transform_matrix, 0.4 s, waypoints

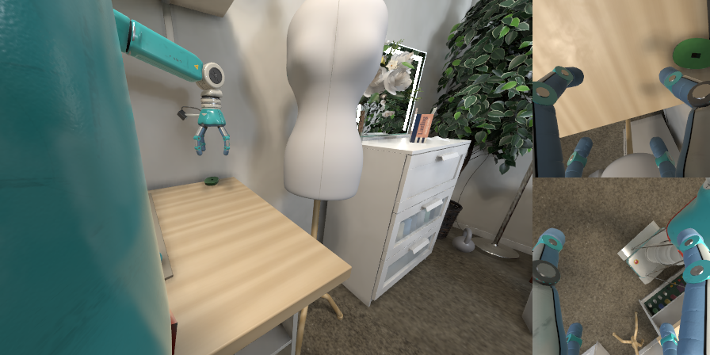R 311 -222 439, -28 -20 -94, -9 98 -19, 126, tips 0 -73 123, 72 0 123, 0 72 123, -72 0 123. L 321 662 164, -3 0 -100, -36 93 2, 95, tips 0 54 123, 54 0 123, 0 -54 123, -54 0 123. Base. Head 56 18. Camera 129 77 262, 54 78 -31, 82 -57 0
right matrix: -0.955 -0.092 -0.282 0.311 -0.034 0.978 -0.204 -0.222 0.295 -0.185 -0.938 0.439; gripper: 0.126; thumb: 0.000 -0.073 0.123; index: 0.072 0.000 0.123; middle: 0.000 0.072 0.123; ring: -0.072 0.000 0.123
left matrix: -0.931 -0.365 -0.029 0.321 -0.365 0.931 0.005 0.662 0.025 0.015 -1.000 0.164; gripper: 0.095; thumb: 0.000 0.054 0.123; index: 0.054 0.000 0.123; middle: 0.000 -0.054 0.123; ring: -0.054 0.000 0.123
base: 0.000 0.000 0.000
head: 0.969 0.318

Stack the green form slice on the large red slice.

right matrix: -0.955 -0.092 -0.282 0.311 -0.034 0.978 -0.204 -0.222 0.295 -0.185 -0.937 0.439
left matrix: -0.547 -0.836 -0.037 0.308 -0.836 0.548 -0.010 0.698 0.029 0.026 -0.999 0.122; gripper: 0.096; middle: 0.000 -0.055 0.123; ring: -0.055 0.000 0.123
head: 0.967 0.320
